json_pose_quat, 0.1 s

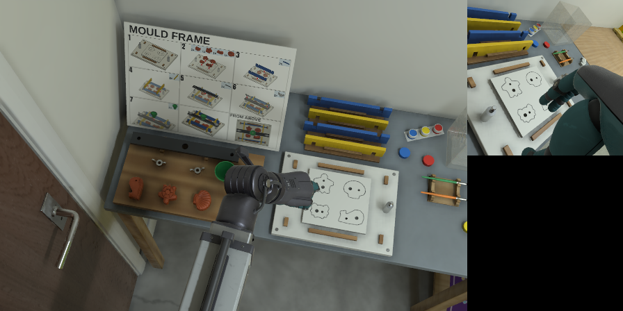R 597 -137 146, 0 0 -100, 45 -89 0, 58, tips 15 11 122, 23 84 123, 6 84 123, -9 32 78, -18 32 70. Base. Camera 165 -93 1318, 40 8 -92, 18 -98 -1
{"arm": {"position": [0.597, -0.137, 0.146], "rotation": [0.000, -0.972, -0.234, -0.001], "gripper": 0.058, "thumb": [0.015, 0.011, 0.122], "index": [0.023, 0.084, 0.123], "middle": [0.006, 0.084, 0.123], "ring": [-0.009, 0.032, 0.078], "little": [-0.018, 0.032, 0.070]}, "base": [0.000, 0.000, 0.000]}

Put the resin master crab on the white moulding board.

{"arm": {"position": [0.596, -0.096, 0.118], "rotation": [0.000, -0.988, -0.157, 0.003], "index": [0.024, 0.084, 0.123], "little": [-0.017, 0.032, 0.071]}}
